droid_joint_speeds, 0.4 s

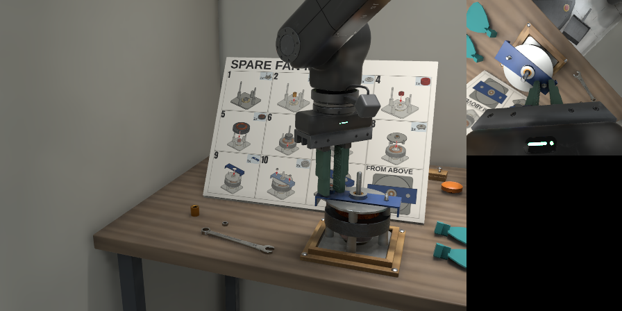R joints -60 24 105 0 51 -166, 304 298 100, 0 0 -100, -72 69 0, 18. Torso joints 435. Base. Camera -423 157 383, 88 37 -30, 38 -92 -2

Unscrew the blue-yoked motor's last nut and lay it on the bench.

[0.00, 0.00, 0.01, 0.00, -0.02, 1.53, 0.84, 0.000, 0.000, 0.000, 0.000]
